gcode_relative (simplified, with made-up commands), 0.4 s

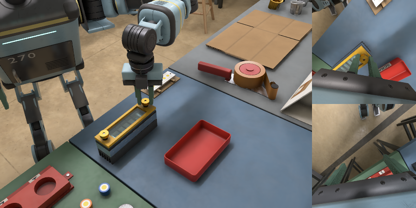R 394 -177 157, 0 0 -100, 0 100 0, 110. L 505 265 107, 0 0 -100, 47 88 0, 25. Base. Camera 1181 37 715, -70 27 -66, 40 91 -5

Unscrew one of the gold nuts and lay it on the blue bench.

T2 G91 G1 X0.0 Y0.0 Z0.0 A0.0 B0.0 C46.4 S18.8
